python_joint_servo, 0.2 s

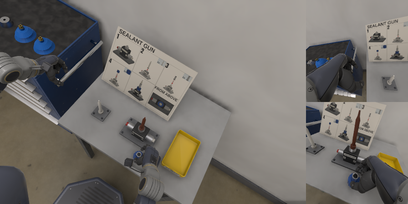R joints -5 -17 -2 114 16 -56 11, 382 -88 61, 1 40 -91, 100 -1 0, 22, tips 15 21 125, 15 73 125, 6 43 73, -10 41 64, -22 40 58. L joints 93 51 -78 121 48 -77 46, 436 324 237, 15 -31 -94, -91 -42 0, 28, tips 15 -17 124, 16 -77 125, 6 -43 74, -10 -40 66, -21 -39 59. Torso joints 711. Base. Camera 174 -118 959, 45 11 -88, 50 -85 15
right.servo_j([-0.084, -0.301, -0.037, 1.984, 0.288, -0.981, 0.189])
right.gripper.move(0.022)
right.move_thumb(0.015, 0.021, 0.125)
right.move_index(0.015, 0.073, 0.125)
right.move_middle(0.006, 0.043, 0.073)
right.move_ring(-0.010, 0.041, 0.064)
right.move_little(-0.022, 0.040, 0.058)
left.servo_j([1.624, 0.884, -1.357, 2.107, 0.835, -1.352, 0.794])
left.gripper.move(0.028)
left.move_thumb(0.015, -0.017, 0.124)
left.move_index(0.016, -0.077, 0.125)
left.move_middle(0.006, -0.043, 0.074)
left.move_ring(-0.010, -0.040, 0.066)
left.move_little(-0.021, -0.039, 0.059)
torso.move(0.711)
base.move(0.000, 0.000, 0.000)

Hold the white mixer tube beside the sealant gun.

right.servo_j([-0.076, -0.265, -0.017, 2.059, 0.300, -1.099, 0.189])
right.gripper.move(0.020)
right.move_thumb(0.015, 0.023, 0.125)
right.move_index(0.015, 0.071, 0.125)
right.move_middle(0.006, 0.043, 0.074)
right.move_ring(-0.010, 0.040, 0.066)
right.move_little(-0.021, 0.040, 0.060)
left.servo_j([1.619, 0.869, -1.373, 2.113, 0.805, -1.353, 0.813])
left.gripper.move(0.024)
left.move_thumb(0.015, -0.022, 0.125)
left.move_index(0.015, -0.073, 0.126)
left.move_middle(0.006, -0.044, 0.074)
